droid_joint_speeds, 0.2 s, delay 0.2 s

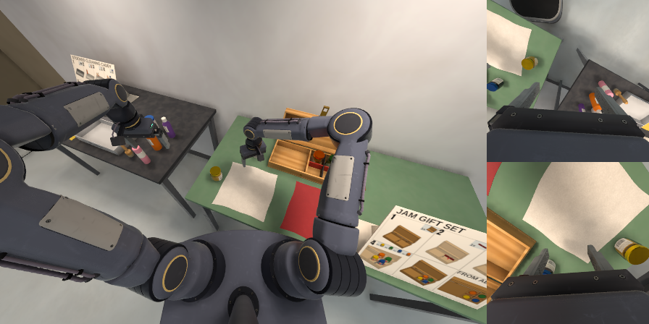R joints 4 60 37 87 -59 64 35, 508 -44 126, 0 0 -100, -38 93 0, 77. L joints -13 10 -26 96 -15 65 -8, 441 342 332, 12 0 -99, 0 100 0, 110. Torso joints 586. Base. Head 0 55. Camera 45 1 789, 57 0 -82, 0 -100 0

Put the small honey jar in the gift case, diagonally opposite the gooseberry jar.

[-0.55, 0.38, -0.01, -0.48, 0.05, 0.14, 0.25, 0.30, 0.00, 0.00, 0.00, -0.01, 0.00, 0.01, 0.00, 0.00, -0.002, 0.000, 0.000, 0.00, 0.00, 0.00]
